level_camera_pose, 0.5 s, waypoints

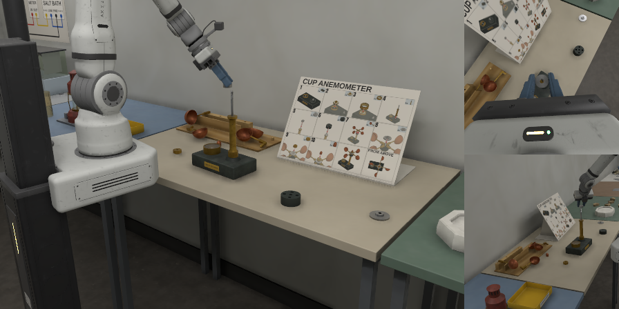R -20 294 1465, 61 79 -7, -11 -1 -99, 27. Base. Camera 594, -1 34 94, 100 2 0
R495573616561579493489499401027 B500500500

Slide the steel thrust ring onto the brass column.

R498576616561579493489500401000
